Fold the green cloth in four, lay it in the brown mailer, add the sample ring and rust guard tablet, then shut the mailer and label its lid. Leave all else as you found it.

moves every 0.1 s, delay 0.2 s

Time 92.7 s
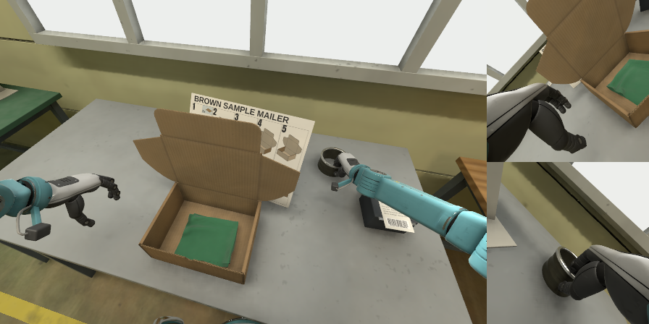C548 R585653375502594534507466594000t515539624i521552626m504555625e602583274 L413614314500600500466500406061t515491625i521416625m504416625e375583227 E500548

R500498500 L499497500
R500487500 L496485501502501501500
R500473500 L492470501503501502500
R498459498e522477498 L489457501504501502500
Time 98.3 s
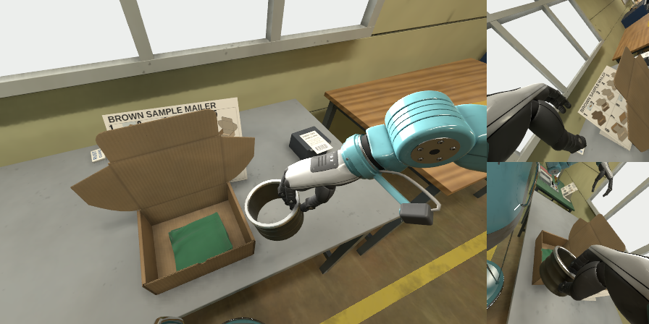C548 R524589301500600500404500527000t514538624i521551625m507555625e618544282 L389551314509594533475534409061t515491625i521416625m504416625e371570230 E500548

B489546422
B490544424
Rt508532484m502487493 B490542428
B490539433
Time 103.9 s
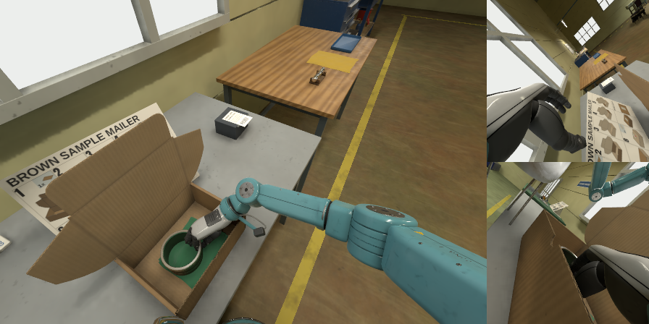C548 R467651306468594487413466464000t516538624i521551626m505554625e557590287 L389552314509594533475534409061t515491625i521416625m504416625e368570233 E500548

R500500500500500500500t505524490i498484493m500492496 L490512499499495499500t500503500i500497500m500496500
R500499500t501507498i499495498m500498499 L479525499497489499500t500509500i500491500m500490500
R500498500t500499500i499500500m500501500 L471537498496484498500t500514500i500486500m500486500
Rt499499500i498501500m500501500 L467541498496482498500t500514500i500487500m500487500
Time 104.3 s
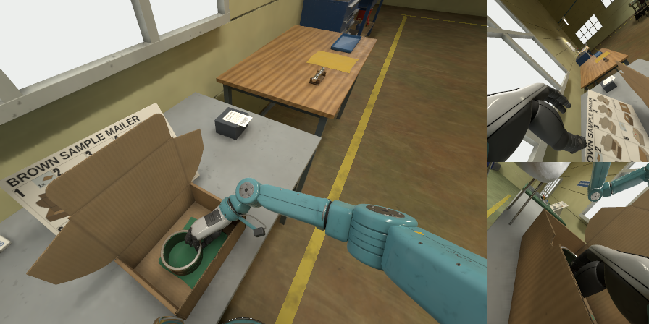C548 R467651306468594487413466464000t517537624i524551626m505554625e557590287 L386555314508594532480533408064t515492625i521414625m504414625e369572233 E500548

R500498500t500499500i499502500m500502500 L465543498495481498500
R500498500t500499499i499502499m500502499 L464543498495481498500
R501498500t500495499i499511500m500506499 L465544498495481499500
R501496500t499490500i500516500m500511500 L465544498495480499500
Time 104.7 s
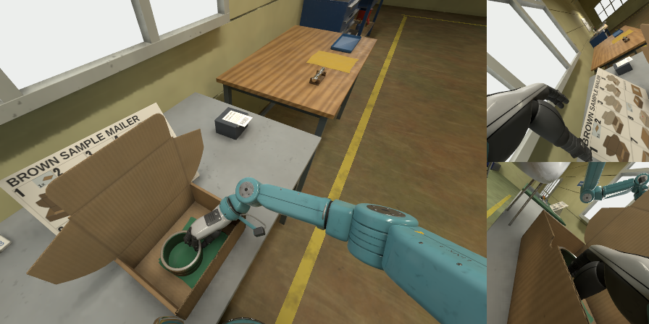C548 R467651306468594487413466464005t516535625i522554626m505556626e557590287 L372572313504596528505527404093t515508624i521399625m504400625e375582227 E500548

R500486500t499489500i500516499m500513500 L465544499495480498500
R500473500i500508499 L464544499496481498500
R500458501m499504500 L464544498495481498500
R503450501e519477516 L465543498495481499500
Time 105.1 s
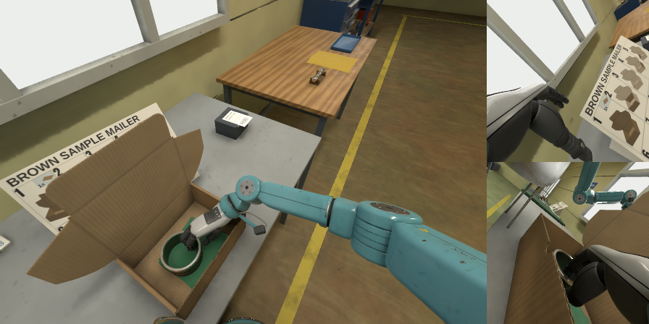C548 R467647305468594487413466464028t515525624i521570625m505568625e559589288 L357590312500598521532520407094t515508624i521399625m504399625e380588223 E500548

R512451501500503498500 L465543499495481499500
R525459501499506497500 L464543499496481498500
R539474502499511495500 L464543499496481498500
R549487503500515493500 L465543499496480498500
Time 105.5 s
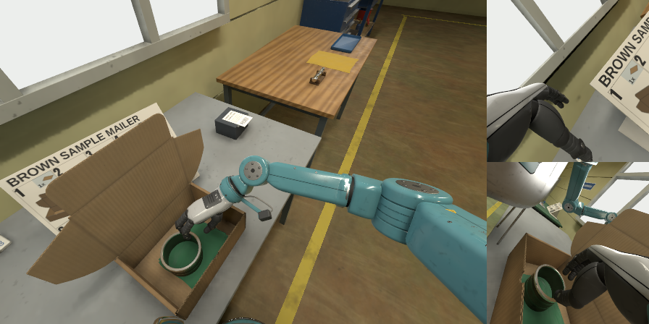C548 R470627306470595488412467466032t515523624i521571625m504570625e567581294 L343608311498599514556513418094t515508624i521399625m504399625e383592223 E500548

R555496503500517492500e555479489 L465543499495480499500
R556498503499517492500e552478485 L464543500495481499500
R556498503499517492500e549479481 L463543500496481498500
R556498503500517492500e545480477 L464541500496481498500
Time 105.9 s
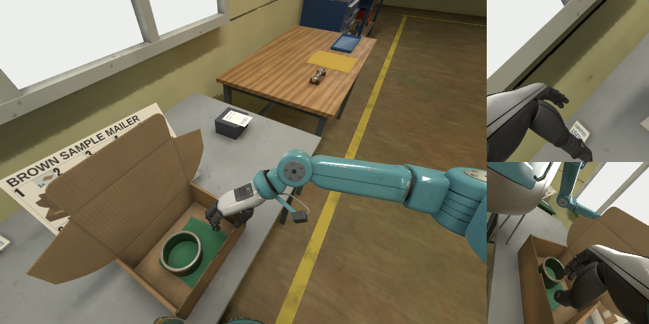C548 R491622307477597494404476486032t515523624i521571625m504570625e588572292 L328627310498600506577505436094t515508624i521399625m504399625e385594230 E500548

R555498503500518492500 L471534500497484499500
R553497503500518493500 L479524500498489500500
R550497502499518496500 L488512500499494500500
R548497501499519498500
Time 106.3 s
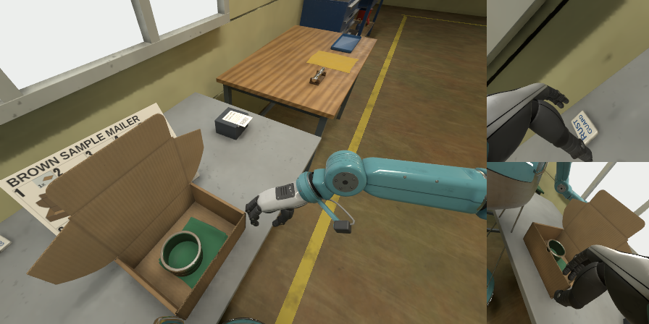C548 R515621309487599499401487511032t515523624i521571625m504570625e607564282 L315643309501600501590500456094t515508624i521399625m504399625e384592242 E500548

R546496501500520500500 L499499501
R544496501500520500500
R542496501500519500500
R540496501500519500500
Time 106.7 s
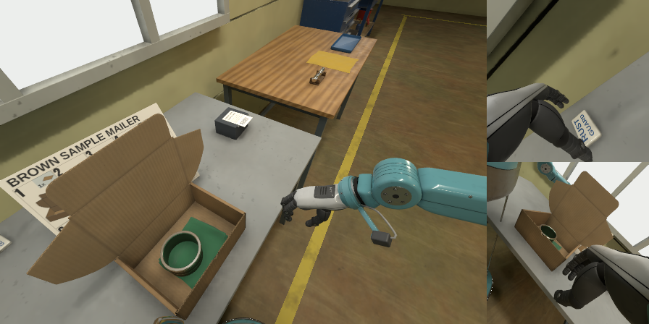C548 R534620309489599502408489538032t515523624i521571625m504570625e621558268 L313645310500600500592500460094t515508624i521399625m504399625e384591246 E500548

R538496501500519500500
R537496500500520500500
R538495501500520499500
R539495502499519498500
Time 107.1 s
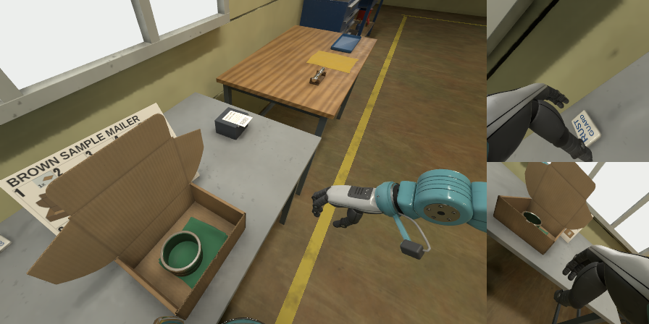C548 R551618310489599505422489562032t515523624i521571625m504570625e629553253 L313645310500600500591500460094t515508624i521399625m504399625e384591246 E500548

R540495503497519497500
R539496503496519497500
R537496503496519496500
R535496503497518496500
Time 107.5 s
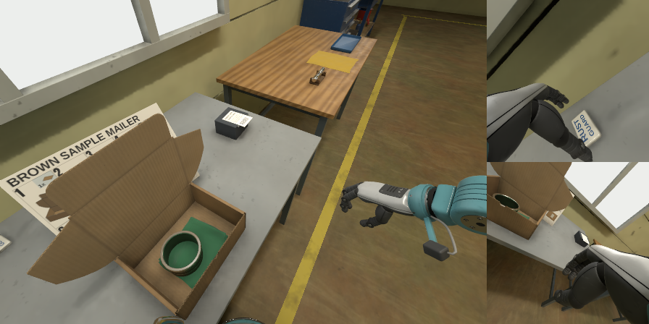C548 R567616311493600504442493581032t515523624i521571625m504570625e632546242 L313645310500600500591500460094t515508624i521399625m504399625e384591246 E500548

R528496503497515496500
R521497502498511497500
R511498502499506498500
hold
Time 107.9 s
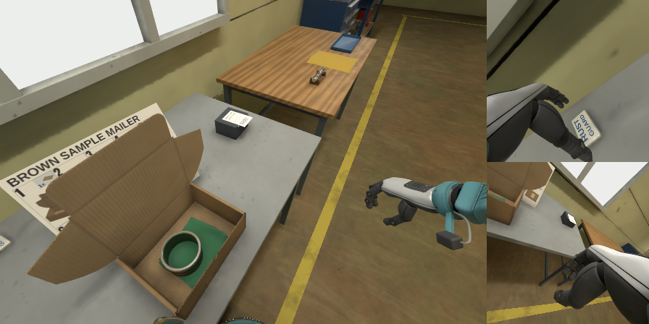C548 R580614312499600501463499593032t515523624i521571625m504570625e633542236 L313645310500600500591500460094t515508624i521399625m504399625e384591246 E500548

R500500501500500500500
hold
hold
L499511500
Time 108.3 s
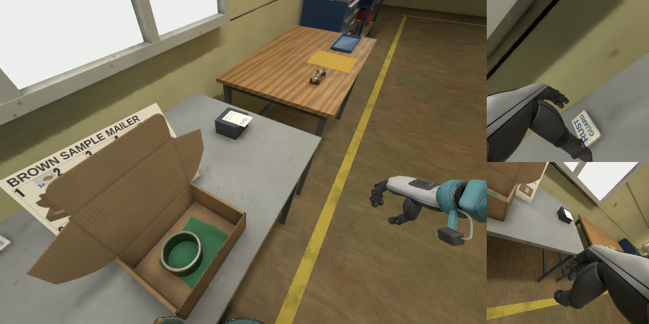C548 R583614312500600500466500594032t515523624i521571625m504570625e633541235 L313645310500600500591500460094t515508624i521399625m504399625e384591246 E500548

L499523500
L499530500500499500500
L499527500
L500521500
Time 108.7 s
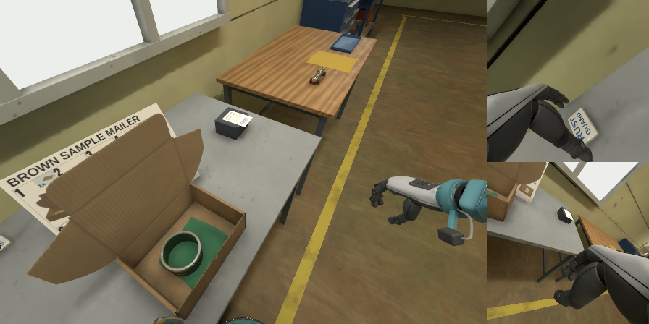C548 R583614312500600500466500594032t515523624i521571625m504570625e633541235 L312651310500600500592500460094t515508624i521399625m504399625e384591247 E500548

L500513500
L500506500
L500502500
hold
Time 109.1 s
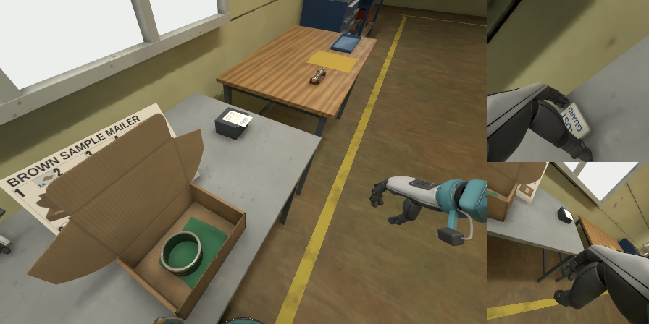C548 R583614312500600500466500594032t515523624i521571625m504570625e633541235 L312658310500600500592500460094t515508624i521399625m504399625e385590252 E500548

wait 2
Lt500494500i500506500m500506500
Lt500489500i500512500m500511500
Lt500489500i500512500m500512500
Lt500490500i500511500m500512500
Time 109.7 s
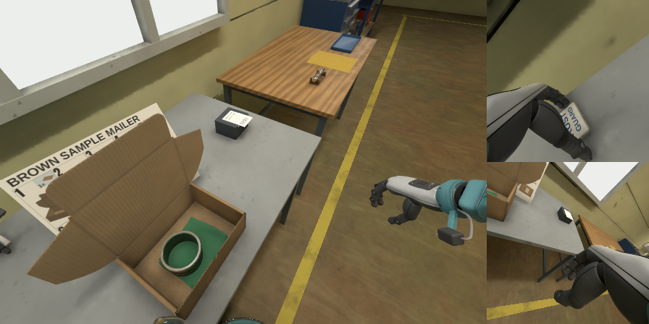C548 R583614312500600500466500594032t515523624i521571625m504570625e633541235 L312658310500600500592500460087t515504625i521403626m504402625e385590252 E500548

Lt500490500i500505500m500505500
Lt500499500i500505500m500505500
Lt500496500i500502500m500501500
Lt500491500i500506500m500503500
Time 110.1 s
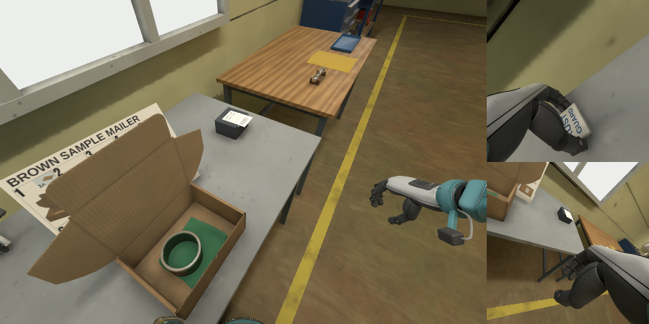C548 R583614312500600500466500594032t515523624i521571625m504570625e633541235 L312658310500600500592500460067t515495625i521413625m504413625e385590252 E500548

Lt500485500i499507500m500503500
hold
Lt501485500i499509500m500505500
Lm500506499
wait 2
L500489500
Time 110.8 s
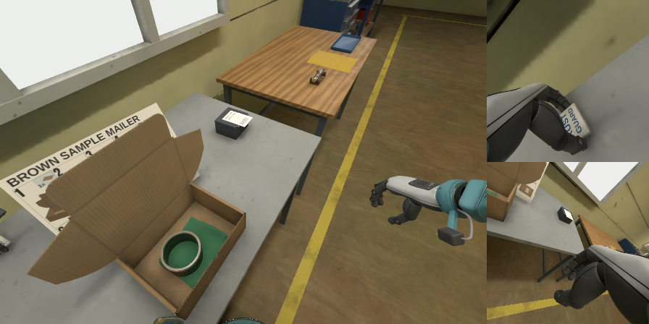C548 R583614312500600500466500594032t515523624i521571625m504570625e633541235 L312658310500600500592500460065t515494625i521414626m504414625e385590252 E500548

L500478500
L500468500
L500465500
L500469500
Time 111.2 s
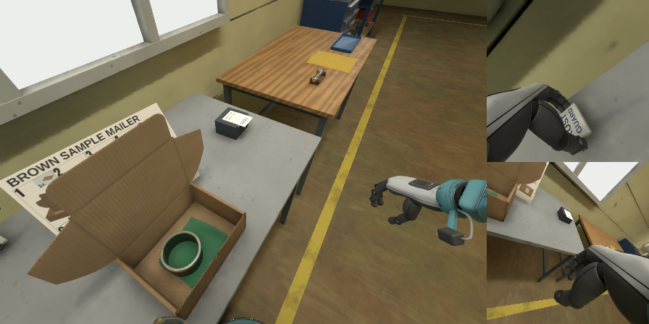C548 R583614312500600500466500594032t515523624i521571625m504570625e633541235 L312653310500600500592500460065t516494625i521414626m504414625e385591250 E500548

L500478500
L500488500t499486499
hold
L500500500
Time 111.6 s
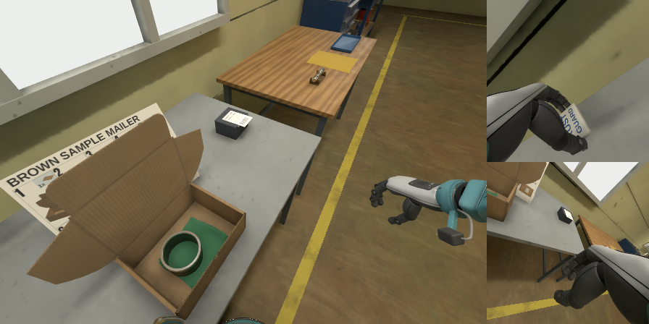C548 R583614312500600500466500594032t515523624i521571625m504570625e633541235 L312641310500600500592500460065t516494625i521414626m504414625e383591246 E500548

hold
hold
B500499502
B499496509
B499492518
